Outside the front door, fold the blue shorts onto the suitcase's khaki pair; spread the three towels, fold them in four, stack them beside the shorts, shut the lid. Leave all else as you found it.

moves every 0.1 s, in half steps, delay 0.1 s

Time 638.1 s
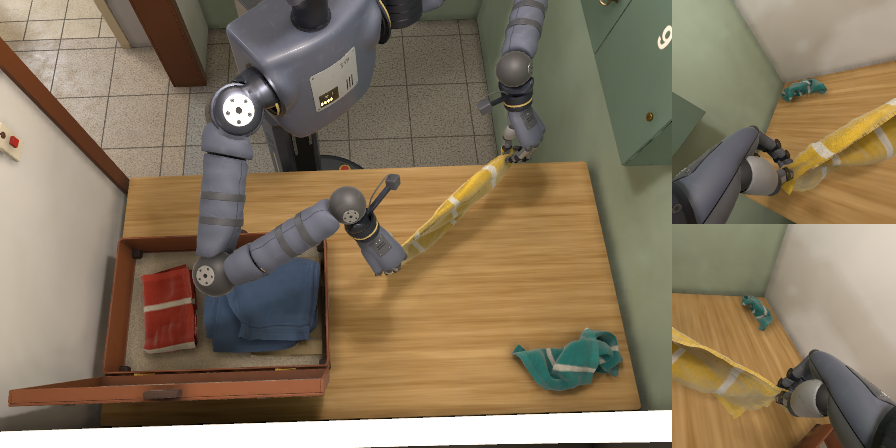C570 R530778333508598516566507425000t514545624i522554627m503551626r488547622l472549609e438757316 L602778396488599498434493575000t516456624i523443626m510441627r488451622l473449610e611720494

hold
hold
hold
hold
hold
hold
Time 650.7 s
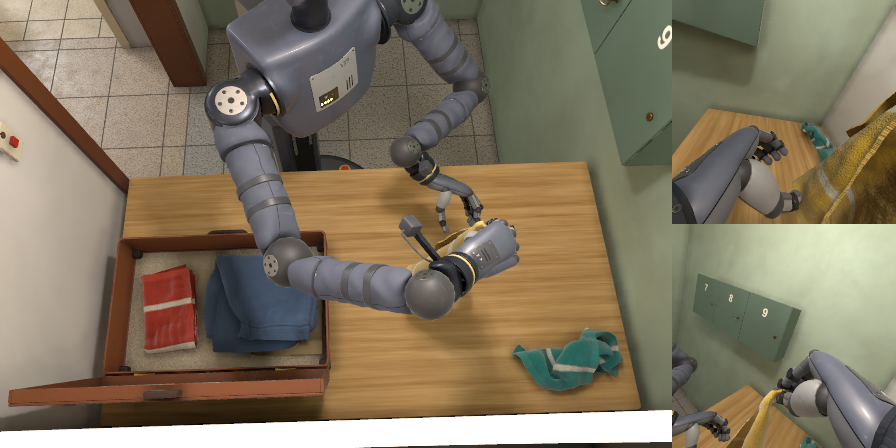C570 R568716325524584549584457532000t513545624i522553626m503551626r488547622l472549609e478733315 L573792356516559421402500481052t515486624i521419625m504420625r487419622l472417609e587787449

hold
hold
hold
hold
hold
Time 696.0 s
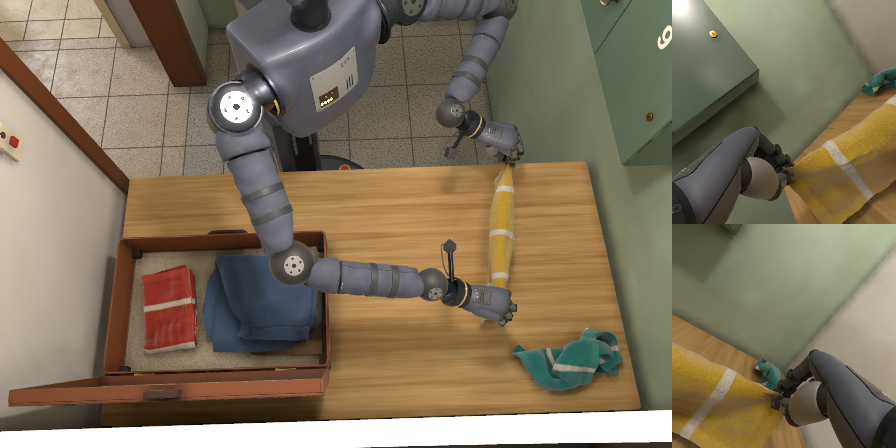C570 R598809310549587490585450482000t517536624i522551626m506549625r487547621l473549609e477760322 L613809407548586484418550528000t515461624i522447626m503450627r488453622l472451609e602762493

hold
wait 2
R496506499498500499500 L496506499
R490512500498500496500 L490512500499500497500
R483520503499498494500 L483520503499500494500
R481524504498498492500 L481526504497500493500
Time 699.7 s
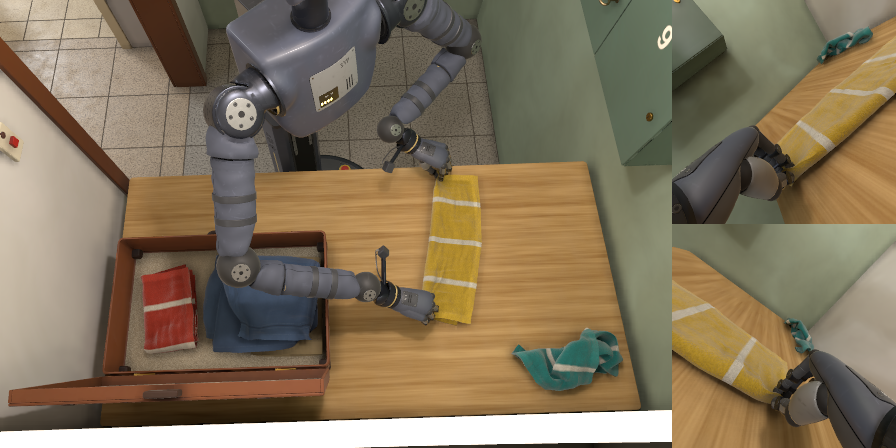C570 R558843316534594493592466482000t517536624i522551626m506549625r487547621l473549609e446774325 L572842413532594489411534530000t515461624i522447626m503450627r488453622l472451609e585787486

hold
hold
R503494499 L503494499498500499500
R506486499499502497500 L506486499499500497500
R508480498499502494500 L508478498499500494500
R510476500499500494500 L510474500497500493500
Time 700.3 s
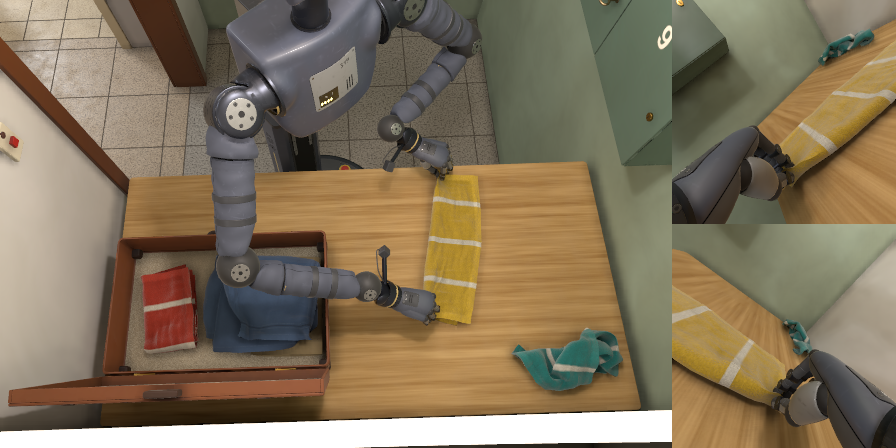C570 R559841316535593493591464481000t517536624i522551626m506549625r487547621l473549609e446773325 L573840412534594489411535530000t515461624i522447626m503450627r488453622l472451609e585787486

R511470498497498493500 L513472499497500493500
R512470496497500493500 L513472499497500493500
R514472497500500493500 L513472499497500493500
R514472500498500492500 L513472499497500493500e497498512
R513472499498500492500 L514474497498500492500e489502519
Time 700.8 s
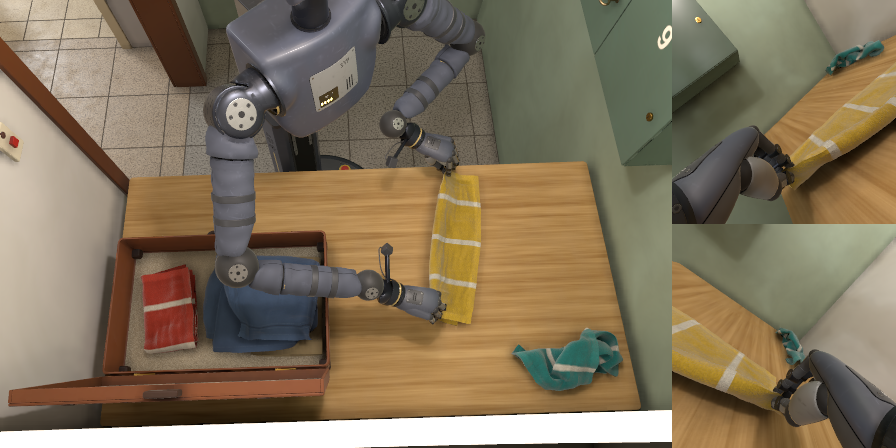C570 R562833315541591492589458482000t517536624i522551626m506549625r487547621l473549609e445773325 L577833412539591486414542529000t515461624i522447626m503450627r488453622l472451609e587785487

R513474499498500492500 L513474499498500492500e487504520
R514472497498500492500 L513472499496500492500e487504520
R513474499498500492500 L514474497496500492500e487504520
R511478498497500493500 L511480498497500493500e488502514
R507486500499500494500 L507484500499500494500e492502509
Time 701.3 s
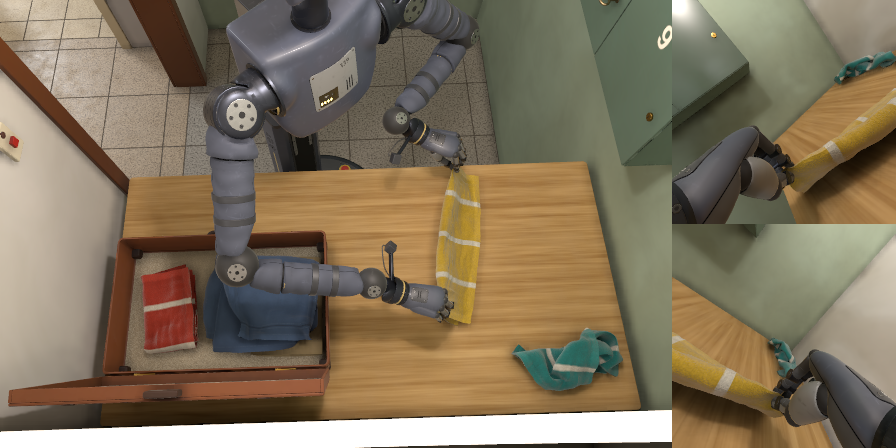C570 R566825315548587490586451483000t517536624i522552626m506549625r487547621l473549609e445774325 L581826411546588484417548528000t515461624i522447626m503450627r488453622l472451609e583786492

R503492499 Le495502504
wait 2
L500500500
hold
R500500500
hold
R494506501501500503500 L496506499501500503500
R489512502 L490512500e483510508
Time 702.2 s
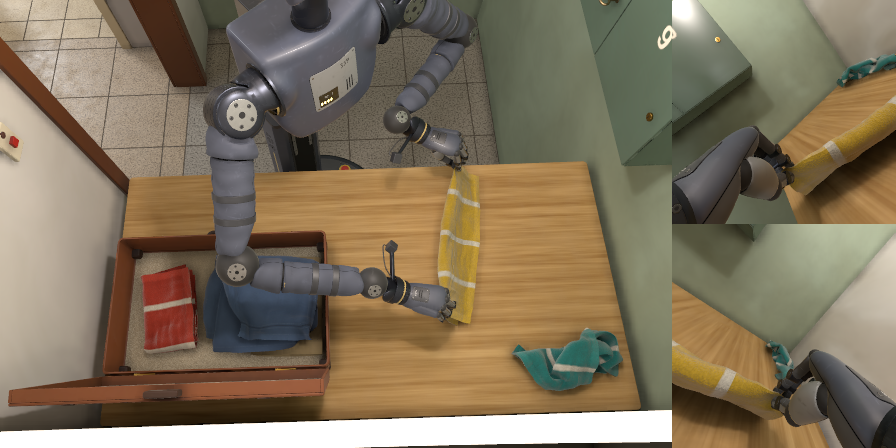C570 R567824315549587490585450483000t517536624i522552626m506549625r487547621l473549609e445775326 L582824411547587484418550528000t515461624i522447626m503450627r488453622l472451609e582786493

R484518502501500506500 L483518503501500506500e471516511
R479524503502500508500 L479522505503500507500e474514509
R479524503502500508500 L478526504503500507500
R478526504502500508500 L476528503503500507500
R478528504502500508500 L479528503502500508500
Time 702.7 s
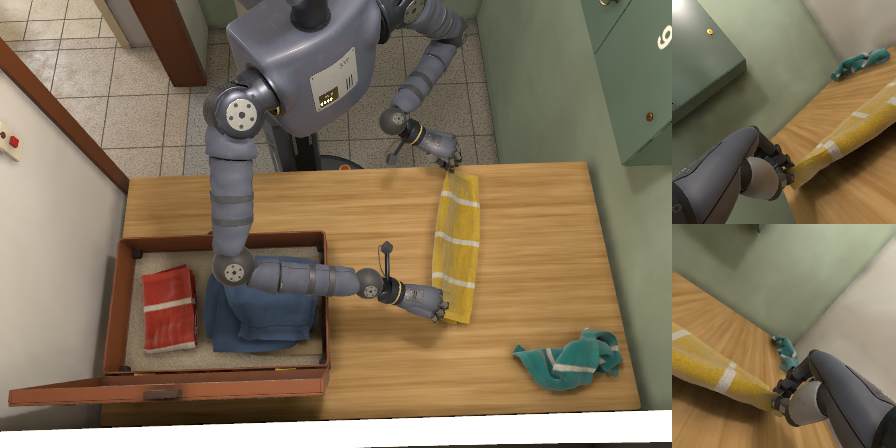C570 R562829315544589491587455482000t517536624i522551626m506549625r487547621l473549609e443774325 L577829412543589486416545529000t515461624i522447626m503450627r488453622l472451609e577789495

R479530503502500508500 L479528503503500509500
R479528503502500508500 L478528504504500508500
R479528503502500508500 L479528503503500507500
R481528504502500508500 L482528502503500509500
R485528504502500511500 L484528502504500512500
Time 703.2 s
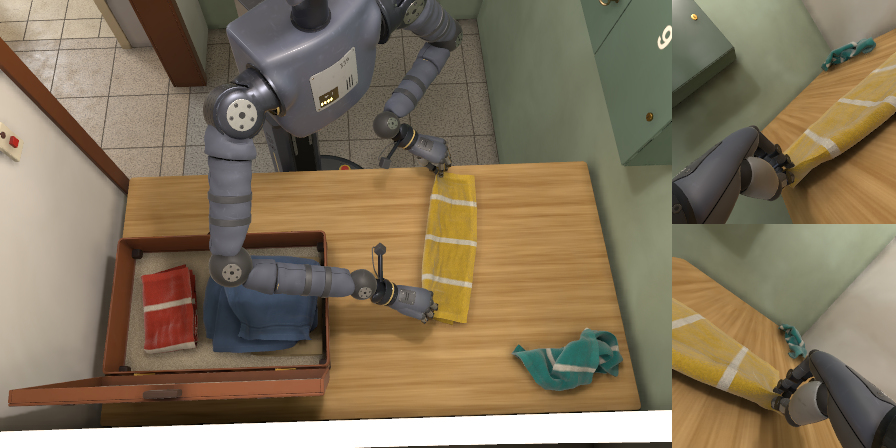C570 R556837316537593492591462481000t517536624i522551626m506549625r487547621l473549609e442774325 L571837413536592488413538530000t515461624i522447626m503450627r488453622l472451609e573792495

R489524502502500511500 L487522501502500511500
R493516503502498508500 L492516502502500508500
L496508502
R498502499
L498500499
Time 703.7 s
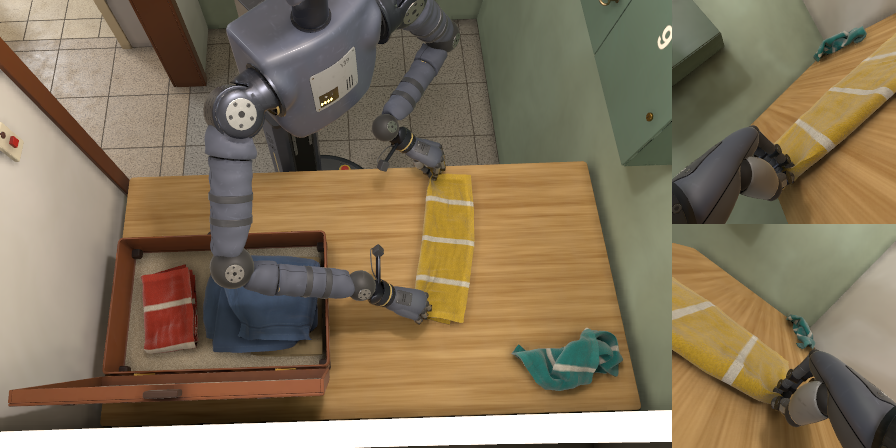C570 R553843317530595493593469481000t517536624i522551626m506549625r487547621l473549609e443772324 L568843413529595490410531531000t515461624i522447626m503450627r488453622l472451609e572792495

hold
hold
R497490501501502503500 L503492499502500504500e511494495
R496480499501504506500 L504480498504502505500
R492468497502504508500 L503468495504504508500
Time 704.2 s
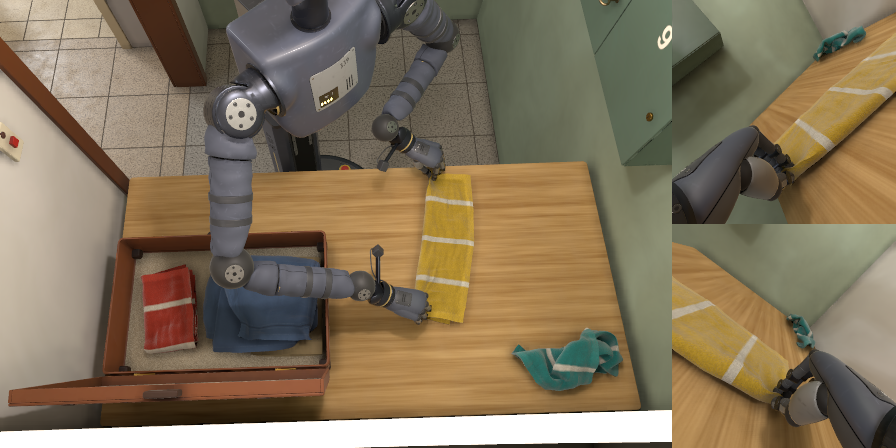C570 R553842317529595494593470481000t517536624i522551626m506549625r487547621l473549609e443771323 L568842413528596490410530531000t515461624i522447626m503450627r488453622l472451609e572792495

R491460496502504511500 L504460493502504511500
R489456495504504512500e503450471 L504456493504504512500
R491456496504504512500 L506456494504506512500
R489456495504504515500 L507458493505506513500
R488458497507506519500 L508458491509504516500
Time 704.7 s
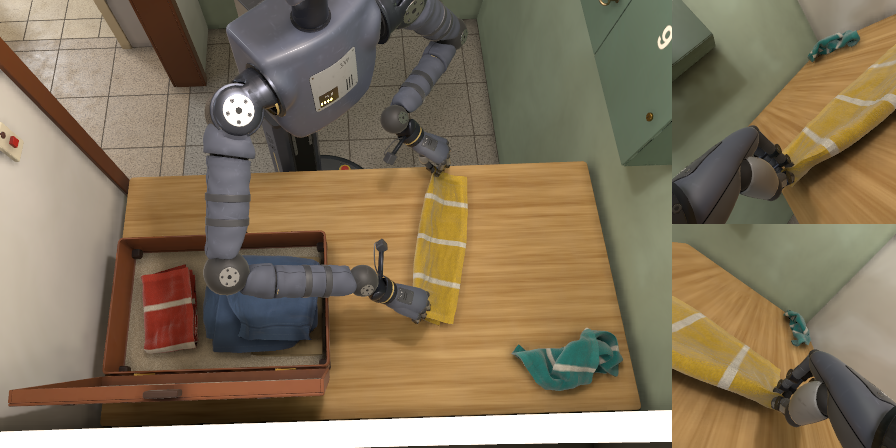C570 R550832316520598495595479476000t517536624i522551626m506549625r487547621l473549609e443761317 L569832412518598493409520536000t515461624i522447626m503450627r488453622l472451609e577789495

R487456494507506522500 L508456488509504518500e527488482
R488458492507506522500 L508458488510506521500
R490458493507506522500 L509458487512506522500
R489458495508506524500 L509458487512506522500
R487458494508506524500 L509458487509506523500
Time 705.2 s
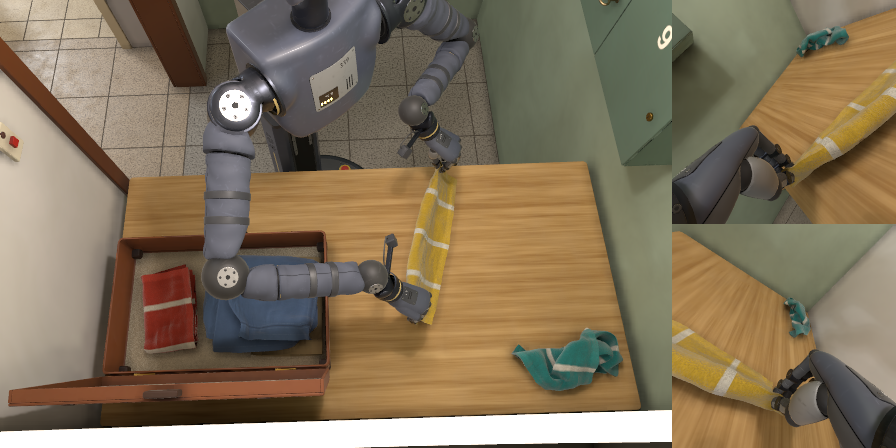C570 R546821314501600500595499470000t517536625i522551626m506549625r487547621l473549609e446749313 L570821409501600501409500541000t515461624i522447626m503450627r488453622l472451609e583786490

R487458494508506524500 L508458488509506523500
R489458495509506523500 L508458488510506521500
R489458495507506522500e522464493 L506460487510508521500
R491466496505506518500 L505468489509506518500e525488471
R493476496503504514500 L504476493507504512500e523484480
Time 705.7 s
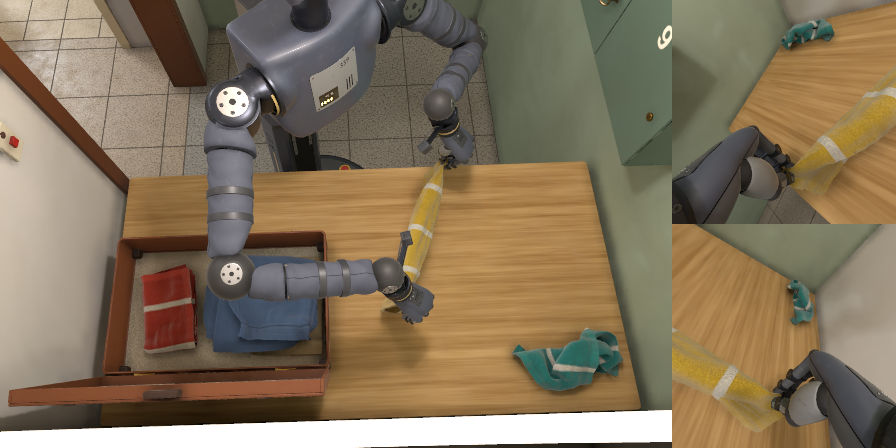C570 R542809313480598508591521466000t517535625i522551626m506548625r487547621l473549609e451740310 L572809406481598510414479545000t515461624i522447626m503450627r488453622l472451609e588785483

R497488498 L504488498503502507500e514488490
R500496500502500504500 L500496500
R500498500502500501500
R500498500
hold
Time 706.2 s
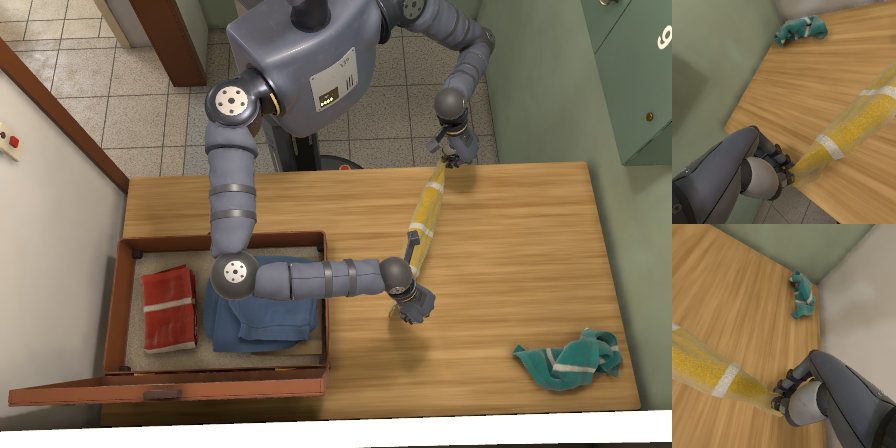C570 R541806313474596510589528465000t517535625i522551626m506548625r487547621l473549609e453737310 L572806405475596513416472546000t515461624i522447626m503450627r488453622l472451609e592782480

hold
hold
hold
hold
hold
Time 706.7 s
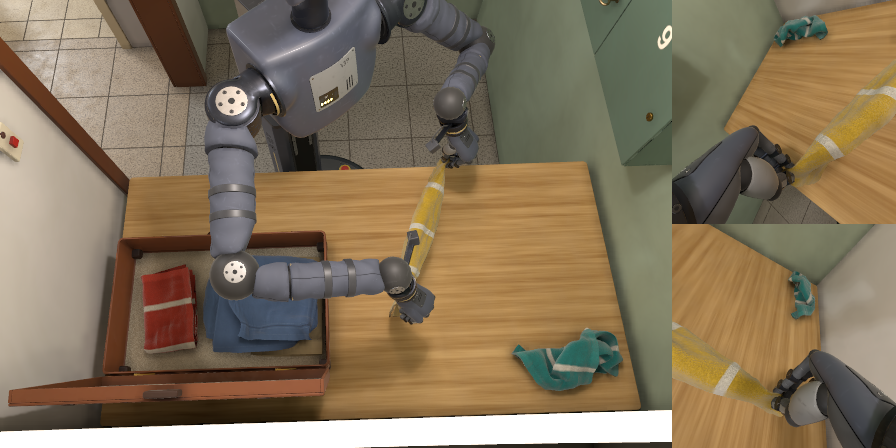C570 R541806313474596510589528465000t517535625i522551626m506548625r487547621l473549609e453737310 L572806405476596513416472546000t515461624i522447626m503450627r488453622l472451609e592782480

hold
hold
hold
hold
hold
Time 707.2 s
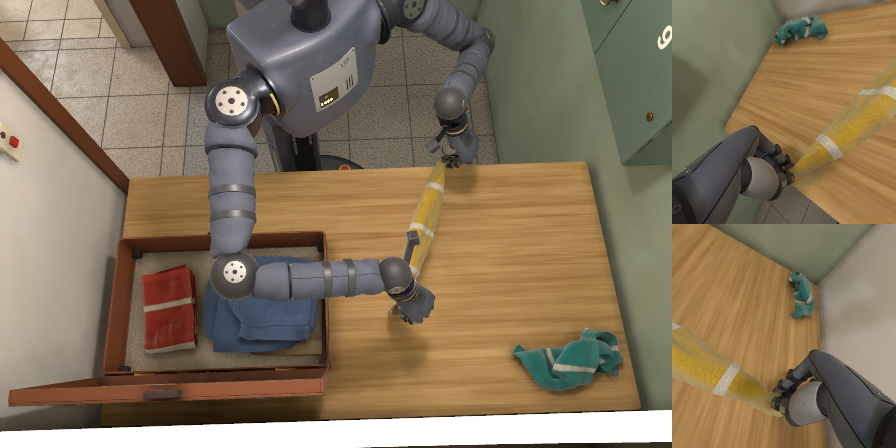C570 R541806313474596510589528465000t517535625i522551626m506548625r487547621l473549609e453737310 L572806405476596513416472546000t515461624i522447626m503450627r488453622l472451609e592782480

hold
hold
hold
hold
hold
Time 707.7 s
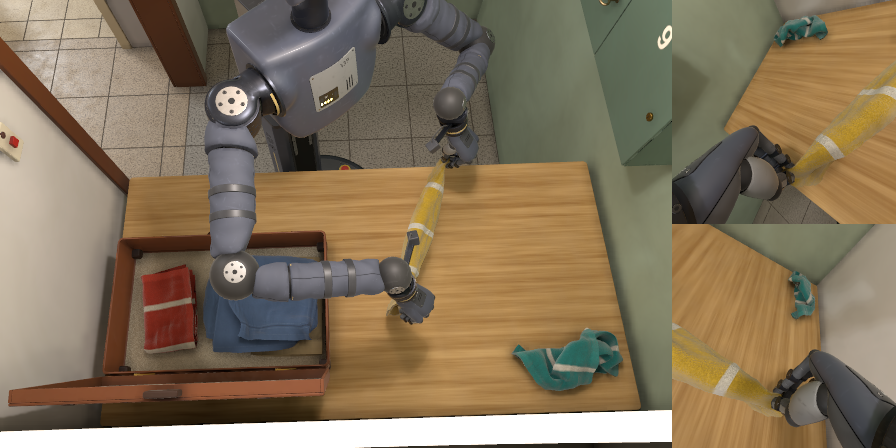C570 R541806313474596510589528465000t517535625i522551626m506548625r487547621l473549609e453737310 L572806405476596513416472546000t515461624i522447626m503450627r488453622l472451609e592782480

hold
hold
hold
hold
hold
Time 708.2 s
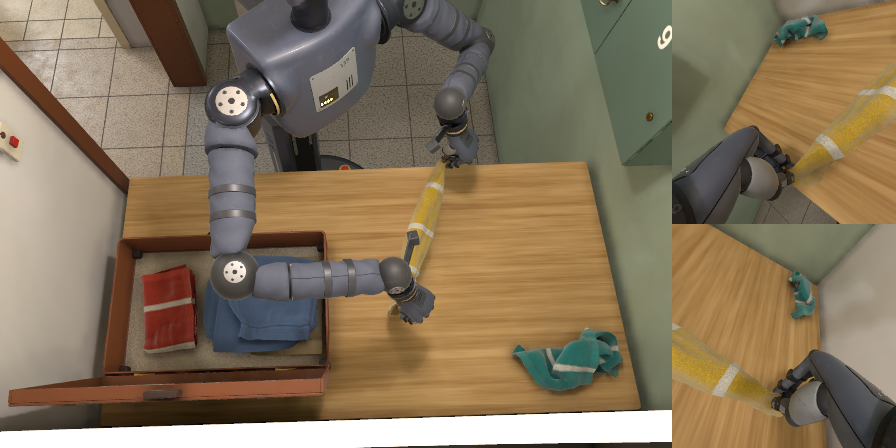C570 R541806313474596510589528465000t517535625i522551626m506548625r487547621l473549609e453737310 L572806405476596513416472546000t515461624i522447626m503450627r488453622l472451609e592782480

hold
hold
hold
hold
R500502500 L502502501
R506508499501500503500 L506508499502500501500
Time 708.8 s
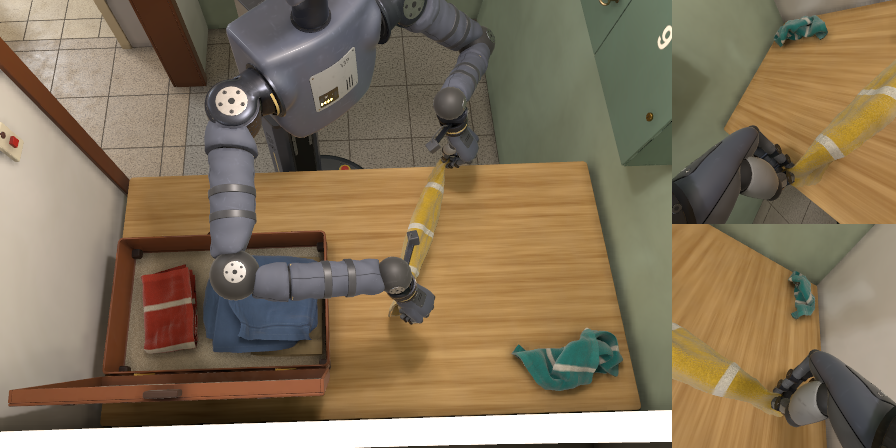C570 R541806313474596510589528465000t517535625i522551626m506548625r487547621l473549609e453737310 L572806405476596513416472546000t515461624i522447626m503450627r488453622l472451609e592782480

R511516498502500504500 L511516498502500504500e512484508
R518524498503500507500 L518524498504500508500e519474515
R526532498503500509500 L526530498506500509500e513480516
R531532497 L528532497503498507500e506490516
R534528496501498503500 L529530500
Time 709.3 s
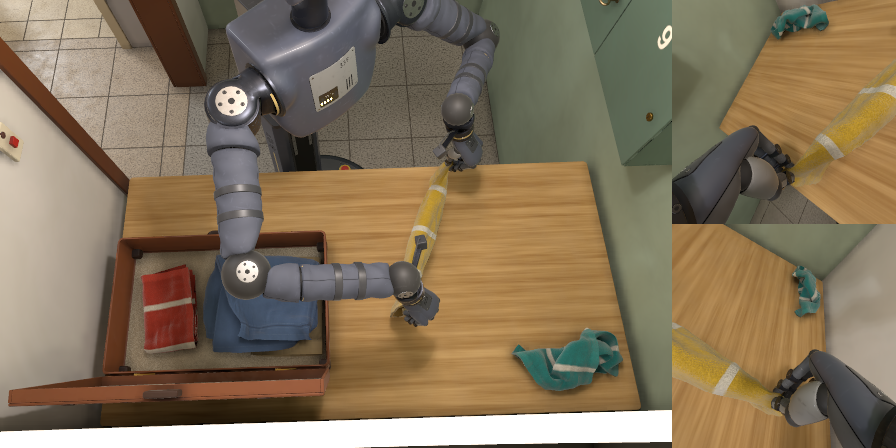C570 R545811312470595512588533465000t517535625i522551626m506548625r487547621l473549609e459739311 L576811405471594516417467545000t515461624i522447626m503450627r488453622l472451609e594779482

R536524497 L528524502501498503500
R536524500500498500500 L528522502
R537524499500498500500 L531522501500498500500
R537522499500498500500 L531524501
R537522499500498500500 L528524502498496499500
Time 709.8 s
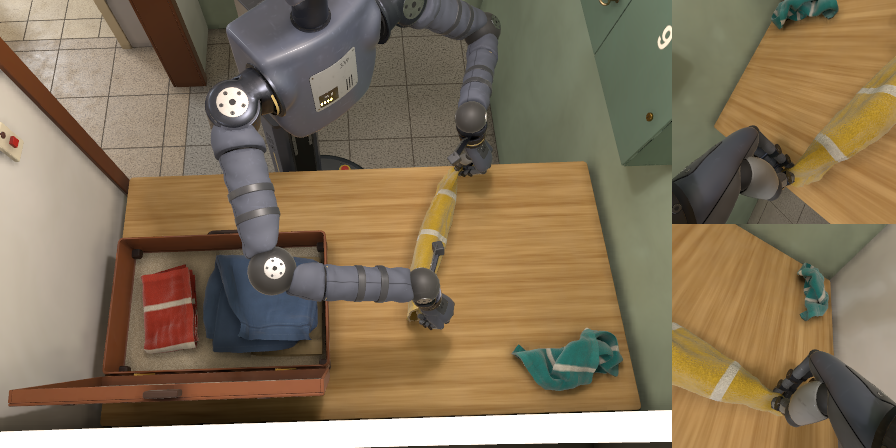C570 R554818312468594512588534467000t517535625i522551626m506548624r487547621l473549609e471744314 L584818405469594516417465544000t515461624i522447626m503450627r488453622l472451609e595777486

R537522499498496499500 L528522502
R536522500498496496500 L528522502499498497500
R535524502498498496500 L527524503499498494500
R535526502498498496500 L527526503499498494500e489506512
R535526502499498494500 L527526503498498496500e489506512
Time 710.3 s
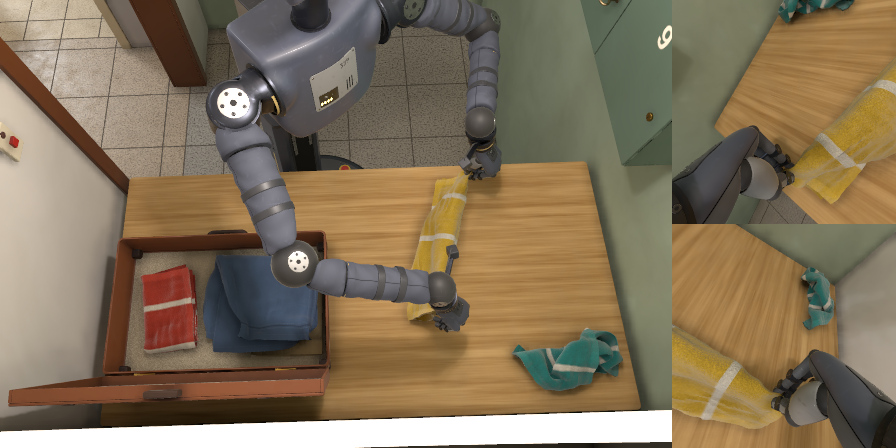C570 R564825312469594510589533469000t517535625i522551626m506548624r487547621l473549609e481748319 L591825405471594515415467542000t515461624i522447626m503450627r488453622l472451609e594776489

R535524502499498494500 L525526505498496496500
R533526501497498493500 L527524506496496495500
R535524502497498493500 L525524505496498495500
R535526502498496496500 L523526506499498494500
R535526505498496496500 L522526507499496494500
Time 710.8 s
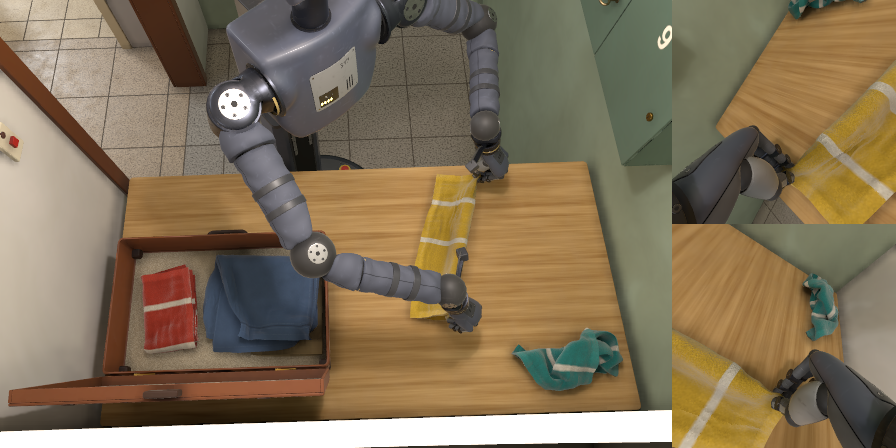C570 R574832312474596508591528471000t517536625i522551626m506548625r487547621l473549609e489753325 L599832406474596512413472540000t515461624i522447626m503450627r488453622l472451609e593777492

R534524504497496493500 L522524507497494493500
R534524504497496493500 L520524509496496495500
R534526506497496493500 L519524508497496493500
R536524507497494493500 L520524509497494493500
R534522506498494492500 L518522510497494493500
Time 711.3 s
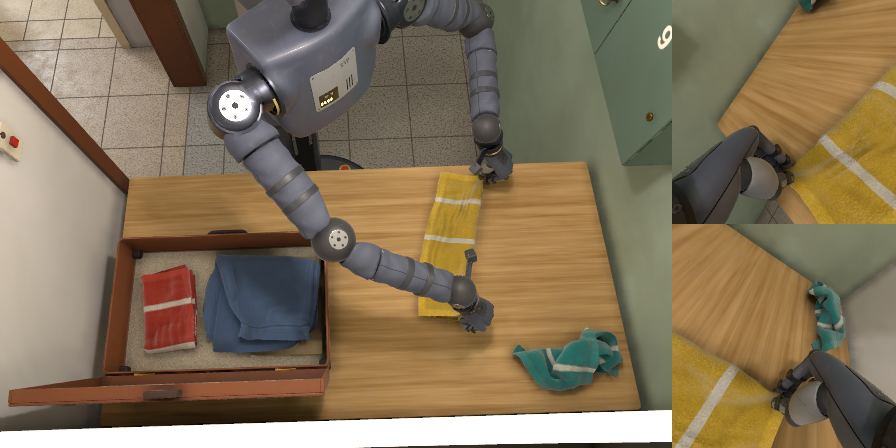C570 R584839313478597506594523474000t517536625i522551626m506548625r487547621l473549609e500758336 L605839408479597509410477538000t515461624i522447626m503450627r488453622l472451609e591777494

R530516506498496492500 L516518508497496493500
R520512506 L511512505499498494500
R509506504
R502502501498500499500
L499500502
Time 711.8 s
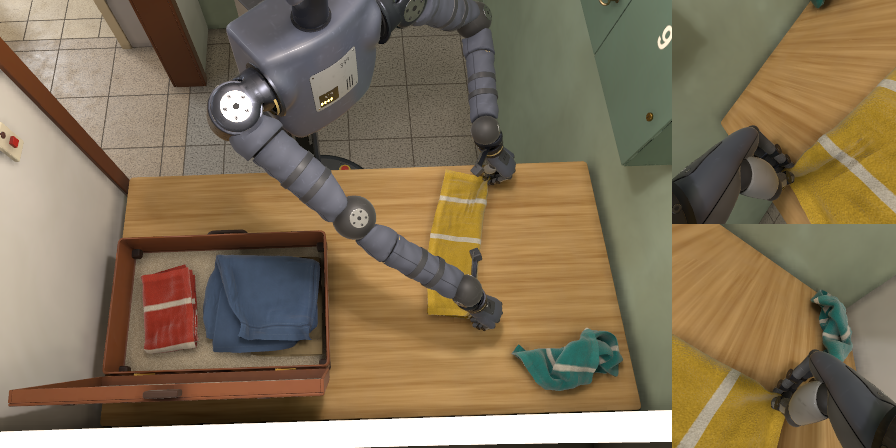C570 R590843315482598504596518477000t517536624i522551626m506549625r487547621l473549609e510760348 L608843410483598507408482535000t515461624i522447626m503450627r488453622l472451609e590778496

hold
hold
R503498499t504544475i496472485m499489494r500501500 L503498499t506459476m502515491
R506498499t502533484i497482491m499496496r499506501l498505500 L504498498t504470484i498518491m502508494r499494501l499495501
Rt499509496i499501498m499509500r500511501l498514501 L504498498t501494496i499499498m500492499r499489500l499488501
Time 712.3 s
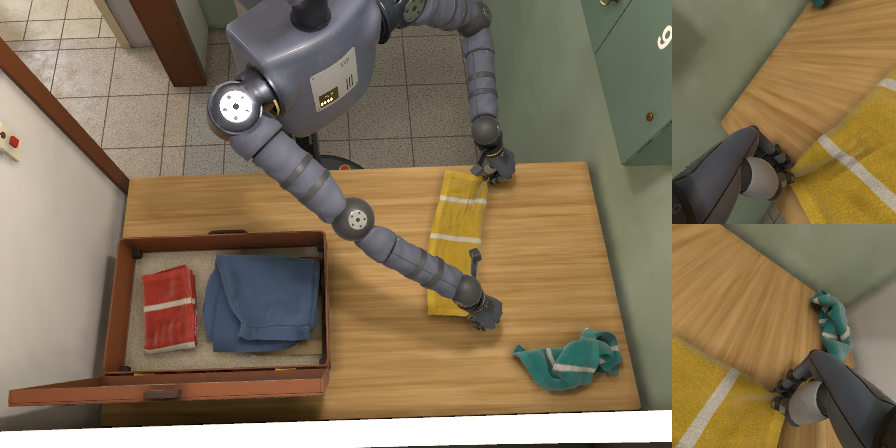C570 R590843314483598504596518476000t517536625i522551626m506549625r487547621l473549609e509760347 L608843410484598507408482535000t515461624i522447626m503450627r488453622l472451609e590778496

Rt498492500i499515500m499518501r500522502l500520500 L506498499t500512500i500485500m500483498r499481500l500484501
R500498500t497488500i498519500m499516500r500517500l501516500 L506498499t501516501i501486499m500484499r500486500l501483500
Rt498485501i499516499m498515500r500511499l501508499 L504498498t501518502i501486499m500487499r501491500l501490499
R500500500t499492500i500506499m499506500l501504499 Lt500509501i500495499m500495500r501495500l501494499
Rt500498500i500499499m500501500 L501498498t500502500m500499500
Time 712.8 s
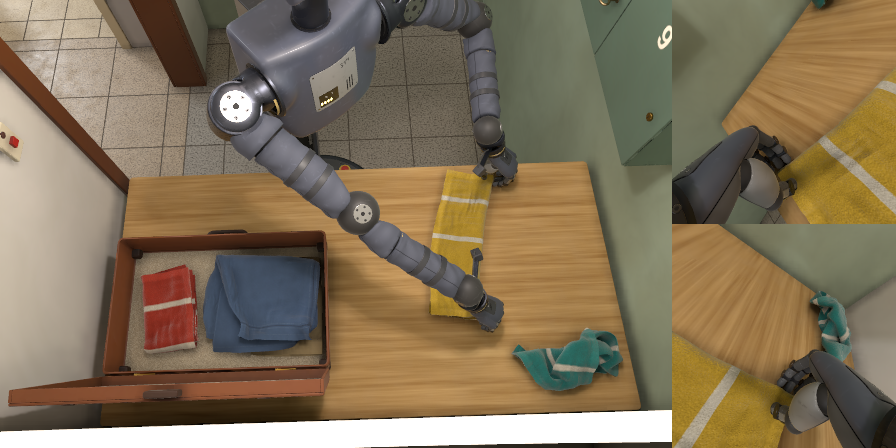C570 R591843314483598504596518477027t515527624i521569626m504567625r487568622l472569610e511759350 L610842409484598507408482535027t515473624i521432625m504432625r487435622l472431610e590777495

Rt500501500m500498500 Lt500498500i500502500
Lt500498500m500501500r500499500
Rt500503500i500501500m500501500r500497500l500497500
R500498500t501507499i500499500m500499500r500496500l500496500 Lt500504500i500496500m500496500r500495500l500495500
R502488497499500497500t500502499i500502500m500503500r500501500l499501501 L500492500t500513500i500487500m500488500r500488500l500488500
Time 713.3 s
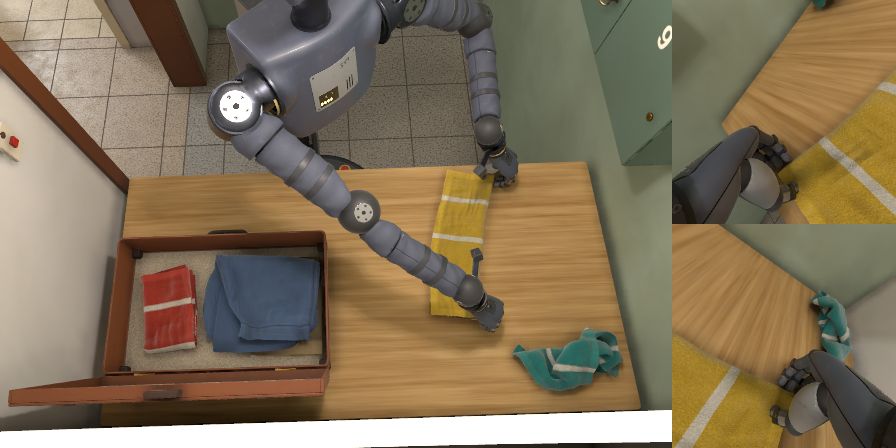C570 R591843314483598504596518476028t515526624i521569625m504569625r487568622l473570609e512759351 L610842409483598507408482535029t515475624i521432625m504431625r488431622l473429609e590777495

R497480501499500494500t500489501i500510501m500511501r500512501l500511502 L500480500t500518500i500482500m500483500r500483500l500485500
R491478503500500493500t500479501i500517501m500517501r501516501l499520500 L498474499r500486500l500489500
R487468508500502490500t500480500i500515500m500515500r501514500l501516499e440484428 L496466495498502499500
R485450514497504486500t500488500r500511499e435470425 L494452494497506501500
R483450525500512486500l501503499e440470435 L495452489496514499500l500499500
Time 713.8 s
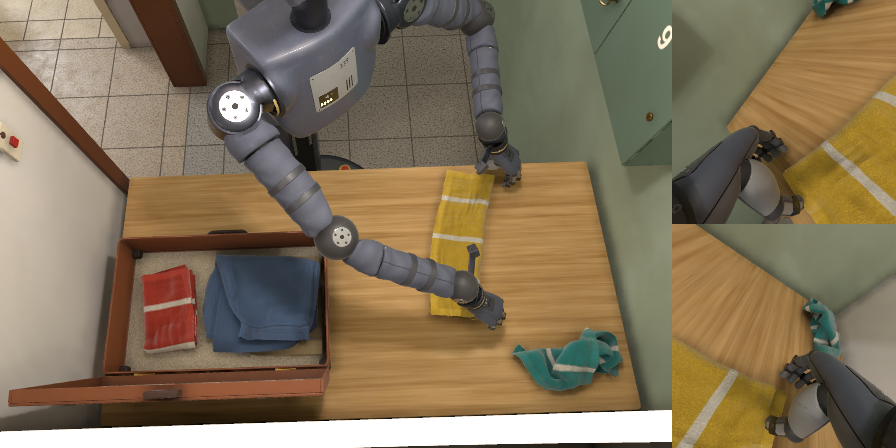C570 R590836315489599502596511475060t515510624i521585626m504585626r488582622l472587609e500758336 L610836409484598506408483536064t515493624i521413625m504414625r488413622l473413609e592776496

R483462532504520491500e458478459 L494462484492522497500
R483476537504526493500e467486473 L491474477489526498500l500498500
R483480537504528493500 L491480474489528498500
R481484538506528494500 L489484473489530498500
R483482537506528494500 L491484474489530498500
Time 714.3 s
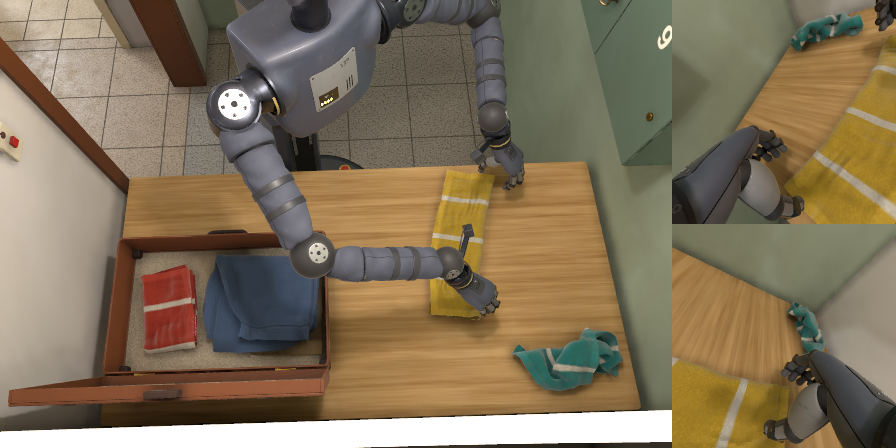C570 R585827324499600505590503456065t515506625i521586625m504587625r487588622l473589609e488753324 L608827403487599502418488557065t515493624i521413625m504414625r488413622l472411609e594771497

R483482537504528493500 L490484476488528499500
R483482537504528493500 L490482476488528499500
R483484537505528496500 L491484474489528498500
R483486537505526496500 L491484474489528498500
R483488537504526493500e496508502 L489488473491528499500
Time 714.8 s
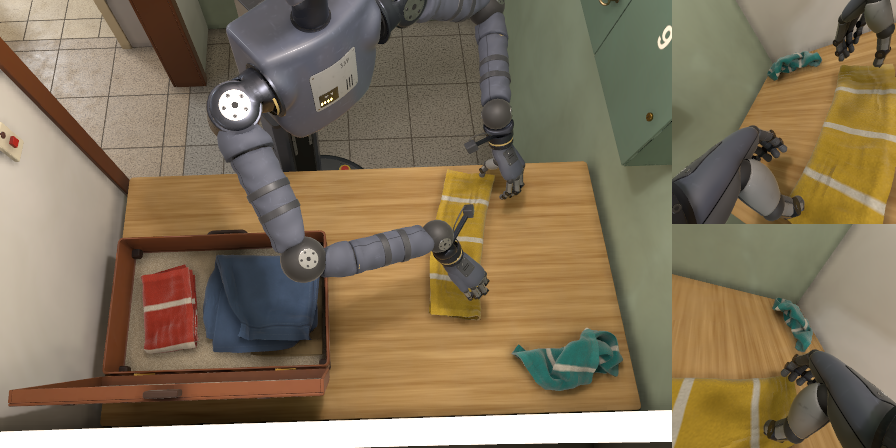C570 R581823334506599509576501434065t515506625i521586625m504587625r487588622l473589609e483755323 L605823396488599495437496577065t515493624i521413625m504414625r488413622l472411609e596768498

R484490535503526492500 L489492473493528500500
R485496536502526494500 L489496471493530503500
R487502537503524495500 L490502469497530505500
R488506535503524495500 L489506466497530505500
R489510534501524496500 L488508468497530505500
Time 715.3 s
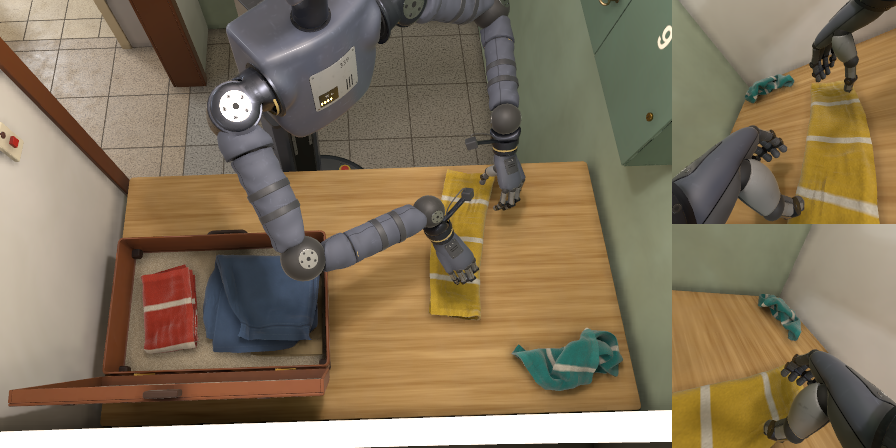C570 R577821343515599509558499418065t515506625i521586625m504587625r487588622l473589609e483760325 L602822388485599494460500592065t515493624i521413625m504414625r488413622l473411609e599767494

R489510534501522496500 L488508468498530506500
R488510535502522494500 L488508468498530506500
R489508534502524494500e513520521 L488508468497530505500
R488510535501524496500e516520523 L489508466498528503500
R488508535501522496500e515522524 L489508466499530504500
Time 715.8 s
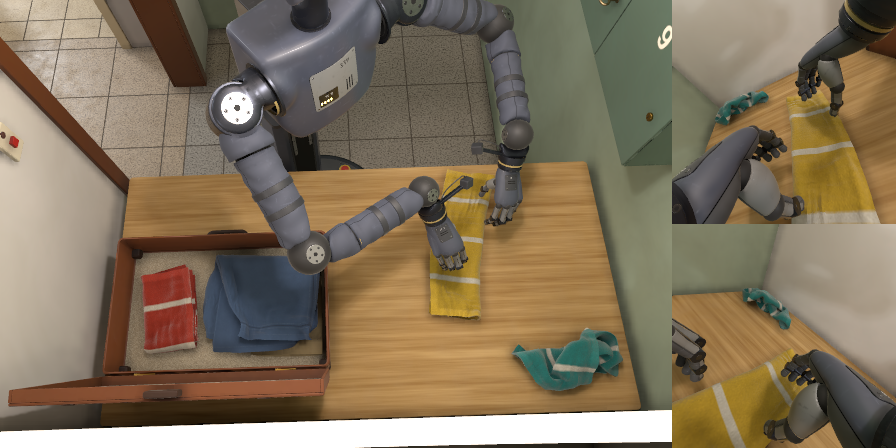C570 R574824352522597506538497408065t515506625i521586625m504587625r487588622l473589609e485766330 L599824379479598497488500599065t515493624i521413625m504414625r488413622l473411609e601769485

R488510535502522494500e513526528 L488508468498530506500
R489508534502524494500e514526529 L488508468498530506500
R488510535501524496500e515526532 L486508467497530505500
R489510534501522496500e514524533 L486508467497530505500
R491510535502522494500e514524533 L488508468498530503500
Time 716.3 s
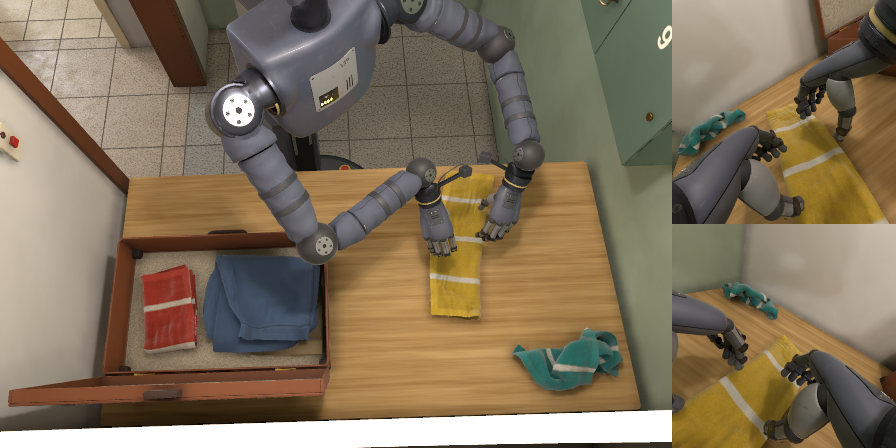C570 R571826362527596501517497402065t515506625i521586625m504587625r487588622l473589609e489773338 L595826370473596502516502599065t515493624i521413625m504414625r488413622l473411609e601773472

R490508532502520494500 L490508472499526504500
R492506523501516496500 L491506477499520504500
R495502514499510497500 L495502487499512502500
hold
R499500502 L500500500
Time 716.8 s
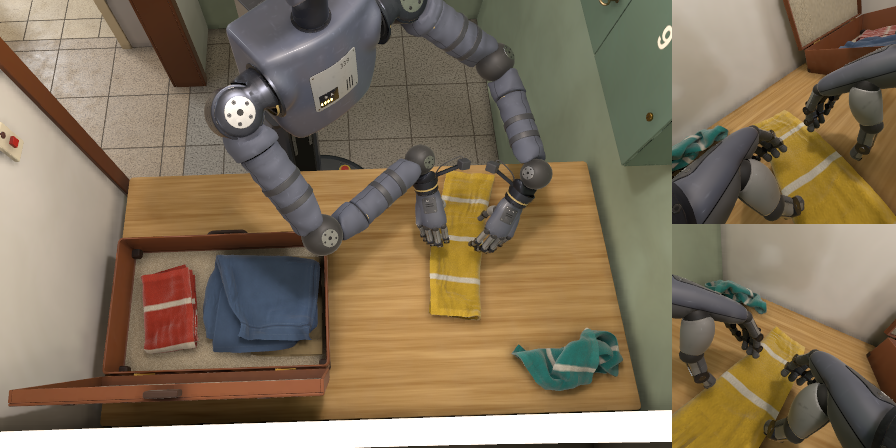C570 R570828368531595498502497400065t515506625i521586625m504587625r487588622l473589609e491778344 L593828364471596507534504594065t515493624i521413625m504414625r488413622l473411609e600775460

hold
hold
R500504500 L502504501
R503510499 L503510499
R504518501 L503518499
R504526501497502501500 L504524501
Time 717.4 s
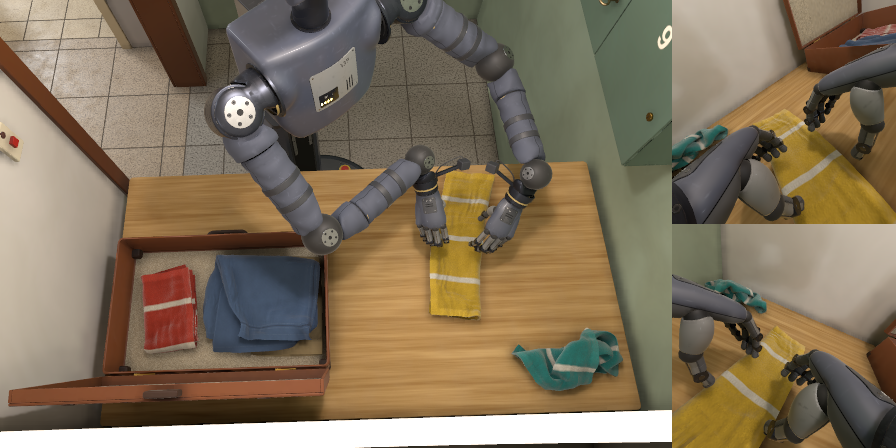C570 R570829368531595498503497400065t515506625i521586625m504587625r487588622l473589609e491779345 L593829365471596506533504594065t515493624i521413625m504414625r488413622l473411609e600775459

R506530502 L506530499
R506532502497502501500 L506530499497502501500
R506532499 L506530499
R504530501498502499500e505504511 L504530501
R503528499 L503530499
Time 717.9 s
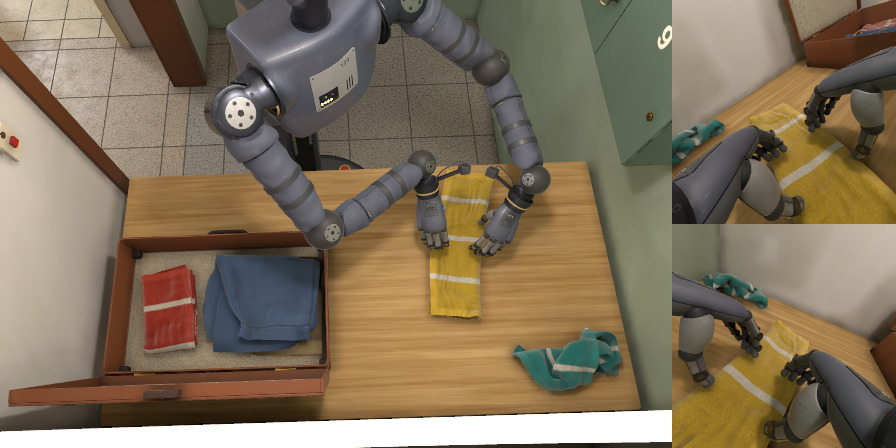C570 R571837368531595495501495400065t515506625i521586625m504587625r487588622l473589609e492781349 L595836364471596506534505594065t515493624i521413625m504414625r488413622l473411609e597778457

R501530498 L503530499
R500528500 L500526500
R500520500 L498522499
R500512500e493510510 L499514502
hold
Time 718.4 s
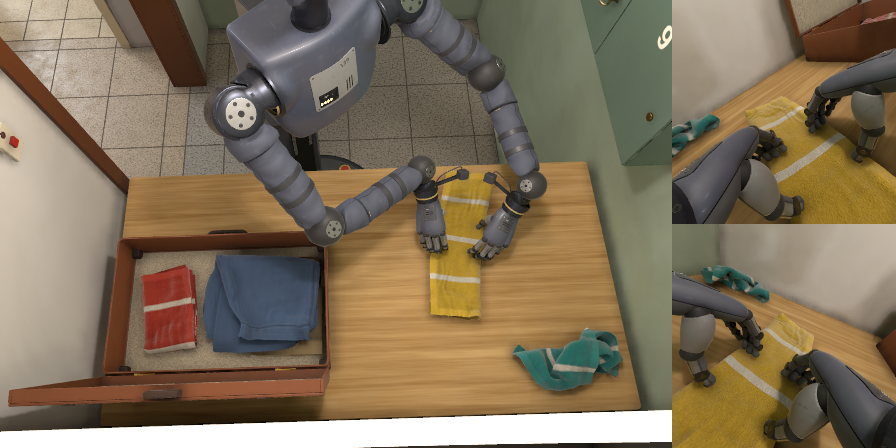C570 R572844368531595494500494400065t515507625i521586625m504587625r487588622l473589609e492783352 L595844364471596505534505594065t515493624i521413625m504414625r488412622l473411609e595780455

L501504503r499501499
hold
Ri500499500m500499500r500499500 Lt500498500i500502500m500501500l500499500
Rt500504499i500494500m500495500r500495500l500494500 Lt500494500i500506500m500505500r500506500l500503500
Lr500506501
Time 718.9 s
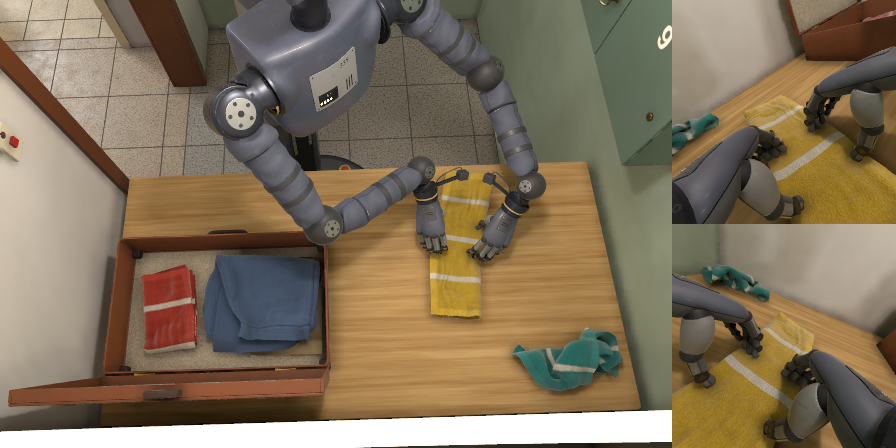C570 R572844368531595494500494400065t515507625i521586625m504587625r487587622l473589609e492784352 L595844364471596505534505594064t515493624i521414625m504414625r488412621l473411609e595780455

Rt499504500i500494500m500495500r500495500l500494500 Lt500495500i500506500m500505500l500502500
Rt499506500i500495500m500495500r500495500l500494500 Lt500495500i500505500m500505500r500505501l499499499
Ri500495500m500495500r500495500l500494500 Li500505500m500505500r500505500l499497498
R499502502i500495500m500495500r500495500l500494500 Lt499496500i500505500m500505500l499494498
Rt500505500i500495500m500495500r500495500l500494500 L502504501t499496500i500504500m500505500r499505500l499492498
